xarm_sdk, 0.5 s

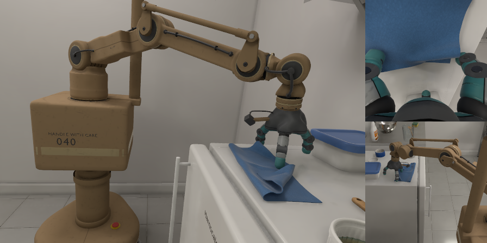R 510 628 876, -9 14 -99, -81 57 15, 129, tips 0 -86 113, 60 35 120, -60 35 120. Camera 1009 258 1070, -95 16 -25, 14 99 9
arm.set_servo_cartesian([509.5, 628.1, 875.5, 171.1, 3.9, -125.6])
arm.set_gripper_position(823)
arm.move_thumb(0.0, -85.6, 113.1)
arm.move_index(60.0, 34.7, 119.7)
arm.move_middle(-59.8, 34.5, 120.0)

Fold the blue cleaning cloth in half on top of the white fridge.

arm.set_servo_cartesian([504.4, 635.8, 881.6, 171.9, 4.5, -125.7])
arm.set_gripper_position(634)
arm.move_thumb(0.0, -63.3, 120.7)
arm.move_index(51.7, 29.7, 120.4)
arm.move_middle(-49.7, 28.4, 121.0)
